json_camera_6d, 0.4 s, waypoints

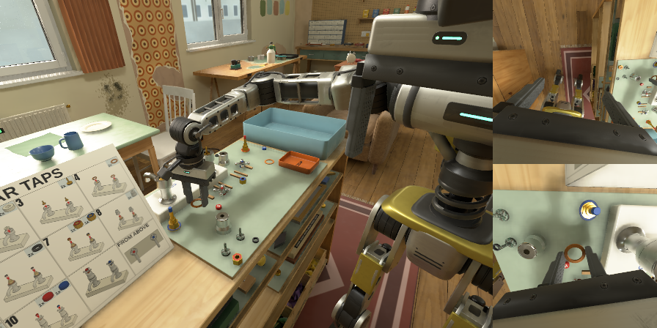R -138 102 715, 3 87 50, -93 -15 32, 38. L 156 1 233, 3 87 50, -63 -37 68, 110. Base. Camera 513, -4 -87 -50
{"right": {"position": [-0.138, 0.102, 0.715], "rotation": [-0.358, 0.473, -0.805, -0.933, -0.154, 0.325], "gripper": 0.038}, "left": {"position": [0.156, 0.001, 0.233], "rotation": [-0.776, 0.338, -0.533, -0.630, -0.369, 0.683], "gripper": 0.110}, "base": [0.000, 0.000, 0.000]}

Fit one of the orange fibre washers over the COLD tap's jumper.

{"right": {"position": [-0.173, 0.020, 0.683], "rotation": [-0.251, 0.491, -0.834, -0.967, -0.094, 0.236], "gripper": 0.032}, "left": {"position": [0.156, 0.001, 0.233], "rotation": [-0.776, 0.338, -0.533, -0.630, -0.369, 0.683], "gripper": 0.110}, "base": [0.000, 0.000, 0.000]}
